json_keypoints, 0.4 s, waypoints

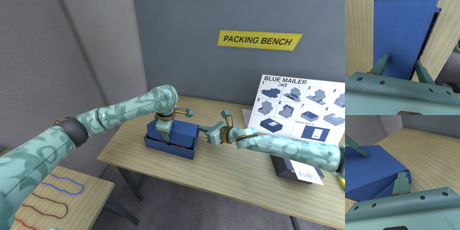R 554 -59 948, 56 67 -49, 77 -64 0, 0. L 494 87 977, 22 -3 -97, -97 14 -22, 70. Base. Head 9 43. Camera 136 14 1407, 72 12 -68, 16 -99 0
{"right": {"points": [486.8, -138.9, 1007.5, 546.2, -52.5, 948.4, 561.5, -65.4, 948.3]}, "left": {"points": [467.7, 90.8, 1094.1, 450.6, 93.2, 967.1, 537.7, 81.0, 987.2]}, "base": [0.0, 0.0, 0.000], "head": [0.164, 0.748]}

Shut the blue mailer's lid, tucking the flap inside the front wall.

{"right": {"points": [487.2, -137.8, 999.3, 545.4, -52.5, 937.5, 560.7, -65.4, 937.3]}, "left": {"points": [458.7, 91.7, 1072.8, 433.5, 95.5, 944.3, 535.3, 81.2, 967.0]}, "base": [0.0, -0.1, 0.000]}
